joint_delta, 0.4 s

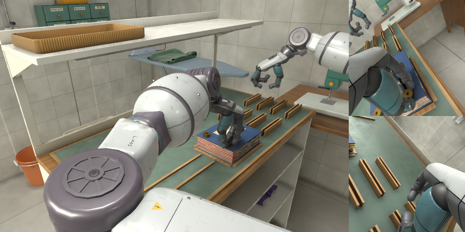R joints 128 51 -77 62 104 -71 -33, 928 -432 125, 0 0 -100, 75 66 0, 14, tips 24 34 133, 26 82 135, 9 54 93. L joints 132 38 -90 99 109 -59 -23, 737 -9 86, 0 0 -100, -16 99 0, 17, tips 21 -37 153, 35 -75 154, 8 -74 154. Torso joints 284. Base. Camera 236 527 519, 76 -49 -43, -55 -83 -2

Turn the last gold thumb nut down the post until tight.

R500500500499500500500501t500500500i500500500m500500500 L576517415602261560980512t500505499i499491500m500492500 B500500500
